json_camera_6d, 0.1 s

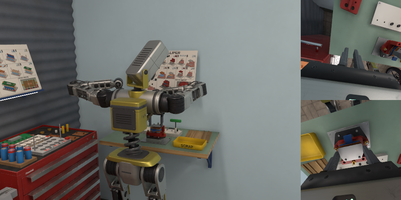R 37 165 1918, 2 98 20, -92 -7 38, 71. L -200 84 1985, 6 94 32, 93 6 -37, 17. Base. Camera 651, -1 -98 -20
{"right": {"position": [0.037, 0.165, 1.918], "rotation": [-0.388, 0.195, -0.901, -0.921, -0.066, 0.383], "gripper": 0.071}, "left": {"position": [-0.200, 0.084, 1.985], "rotation": [0.367, -0.324, 0.872, 0.928, 0.063, -0.367], "gripper": 0.017}, "base": [0.000, 0.000, 0.000]}

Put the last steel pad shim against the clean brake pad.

{"right": {"position": [0.038, 0.170, 1.918], "rotation": [-0.380, 0.195, -0.904, -0.925, -0.064, 0.375], "gripper": 0.061}, "left": {"position": [-0.200, 0.083, 1.985], "rotation": [0.367, -0.324, 0.872, 0.928, 0.063, -0.367], "gripper": 0.017}, "base": [0.000, 0.000, 0.000]}
